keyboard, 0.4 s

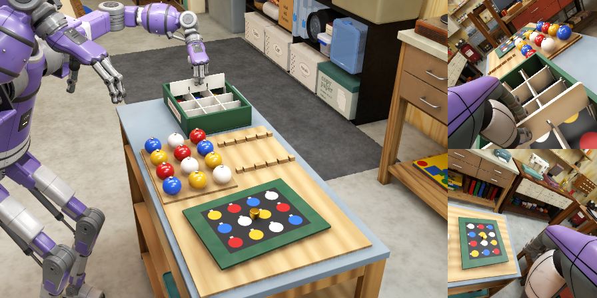R -278 417 905, 0 100 0, 96 0 -29, 96, tips 15 -12 123, 21 106 124, 4 106 125, -13 107 122. L -114 724 1635, 2 100 -6, -34 6 94, 0, tips 15 -40 124, 24 -54 125, 6 -54 125, -10 -43 56. Base. Camera 825, -1 53 85, 100 2 0

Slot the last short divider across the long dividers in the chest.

L> f8
